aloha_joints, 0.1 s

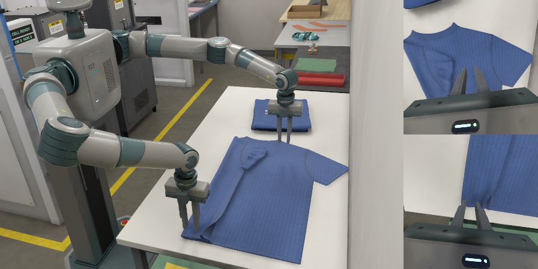R joints 94 47 -121 104 -95 62 -33, 574 -308 868, 0 0 -100, 100 0 0, 28. L joints 84 19 -98 49 -88 79 -60, 793 210 918, 0 0 -100, 100 0 0, 24. Torso joints 772. Base. Camera 954 -1110 1687, -32 81 -49, 94 33 -7
[1.472, 0.328, -1.708, 0.849, -1.536, 1.377, -1.045, 0.19, 1.634, 0.829, -2.112, 1.810, -1.653, 1.083, -0.579, 0.22, 0.772, 0.000, 0.000, 0.000]

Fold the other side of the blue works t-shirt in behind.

[1.471, 0.327, -1.708, 0.845, -1.535, 1.376, -1.048, 0.19, 1.657, 0.794, -2.082, 1.753, -1.593, 1.120, -0.621, 0.24, 0.772, 0.000, 0.000, 0.000]
